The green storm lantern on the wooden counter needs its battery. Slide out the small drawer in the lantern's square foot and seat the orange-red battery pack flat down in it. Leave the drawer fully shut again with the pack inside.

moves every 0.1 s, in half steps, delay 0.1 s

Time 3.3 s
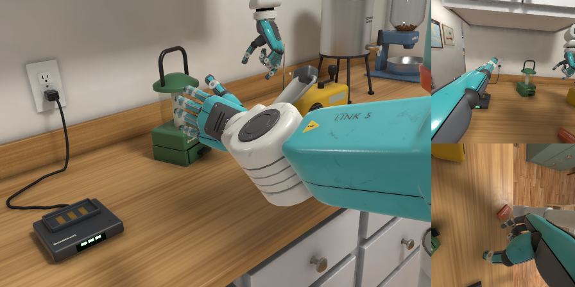C523 R517539437443582508577556471029t510504582i510558583m504529549r493526544l486526539e571488444 L503536357525542587585534460019t537431549i518406564m502399567r489405564l474420558e543512282

R479494518476544512500 L490490546482512527500
R480496516476544512500 L488490547482512527500
R480496514476544512500 L488490547483510529500
R480496514476544512500 L490490546485510529500
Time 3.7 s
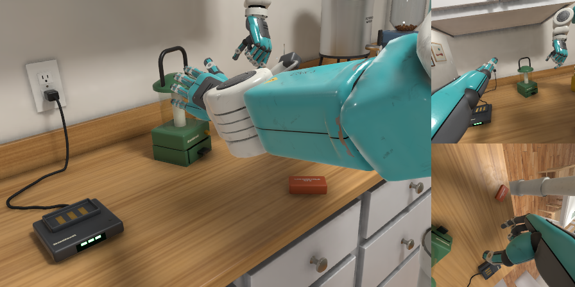C523 R511538441440579513558554439030t510504582i510558583m504529549r493526544l486526539e571489444 L500534367522557579573544448019t537431549i518406564m502399567r489405564l474420558e534509288

R482494513476542512500 L490490546484512527500
R482494513476542514500 L488490547482510527500
R482494515476544514500 L488490547482510527500
R480494516476546512500 L490490546483510529500
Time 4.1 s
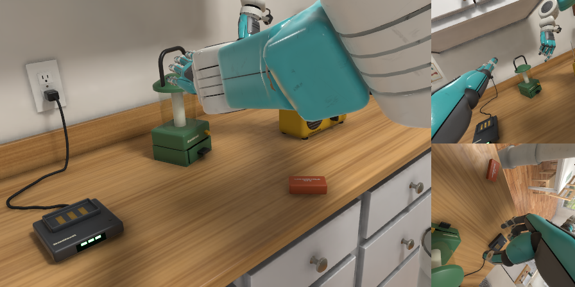C523 R506537445437576518530545416030t510504582i510558583m504529549r493526544l486526539e571490443 L497533378514570570559551437019t537431549i518406564m502399567r489405564l474420558e526504297

R480496514474546513500 L490488546485512529500
R478494514474546515500 L490490548484512527500
R478494516476546512500 L490490548482510527500
R478494516476544512500 L491490544484510527500
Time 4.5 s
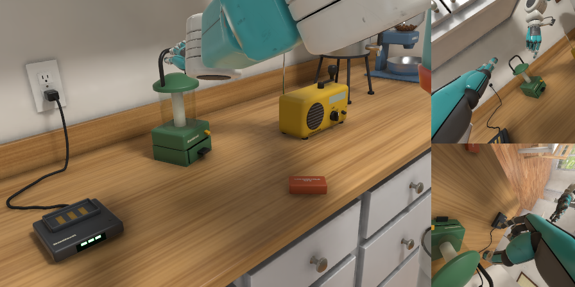C523 R501537449438574525495529404030t510504582i510558583m504529549r493526544l486526539e571492443 L494532388504580560543553427019t537431549i518406564m502399567r489405564l474420558e520497307

R478494514476542512500 L493490540486510525500
R480494512478540512500 L496492533487508520500
R482494511480538512500 L495494527489506518500
R485494509483532509500 L497494521492504514500
